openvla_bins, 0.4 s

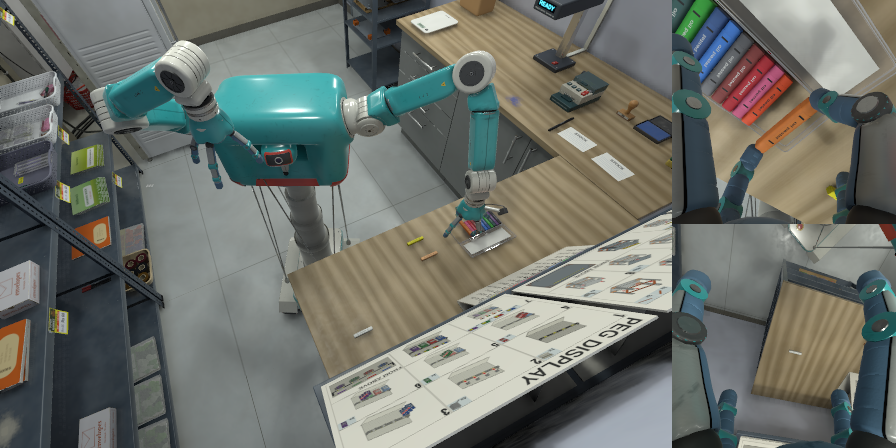R -241 -144 756, 8 55 83, 99 1 -11, 126, tips 0 -73 123, 72 0 123, 0 72 123, -72 0 123. L 435 7 1137, 11 61 78, 39 70 -60, 56, tips 0 35 123, 83 0 119, 0 -35 123, -79 0 120. Base. Camera 1027, -8 -56 -83

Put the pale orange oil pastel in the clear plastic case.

128 128 128 128 128 128 255 128 128 128 128 128 128 128 128 128 128 128 128 129 128 130 127 127 128 83 128 128 128 128 128 128 128 128 128 128 128 128 128 128 128
